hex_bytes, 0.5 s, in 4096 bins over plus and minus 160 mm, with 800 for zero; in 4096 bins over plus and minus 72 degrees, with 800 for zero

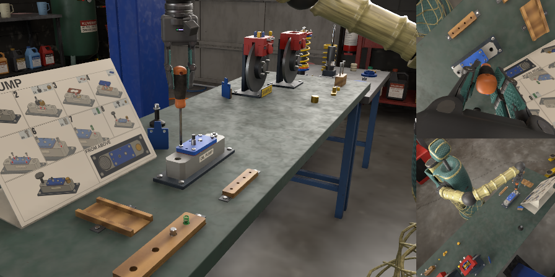R -66 209 951, 0 100 -1, -99 0 -15, 31. Camera 453, 0 36 93, 100 0 0

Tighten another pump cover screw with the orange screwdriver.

7EC81B7F57FC7FFE51CB9
